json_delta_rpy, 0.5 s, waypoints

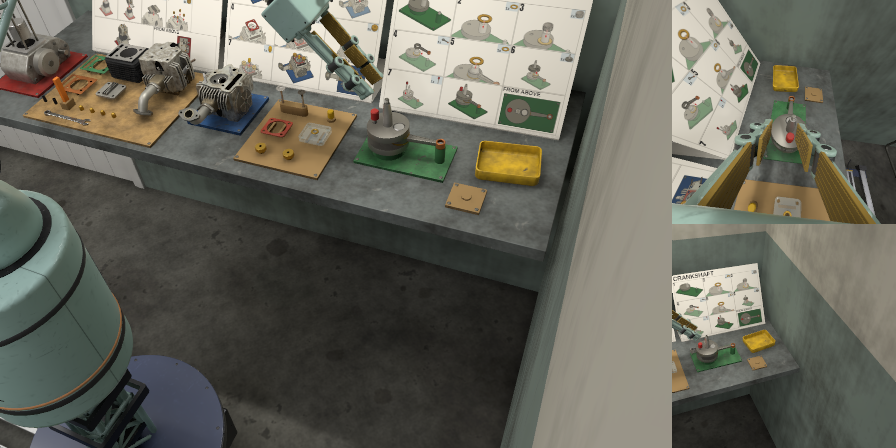R 667 -409 170, 1 -68 -73, -100 -1 0, 44. Camera -331 -835 906, 60 32 -73, 40 -91 -7

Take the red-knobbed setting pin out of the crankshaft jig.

{"arm": {"position": {"x": -18.0, "y": -5.4, "z": -43.1}, "grip": 0.17}}
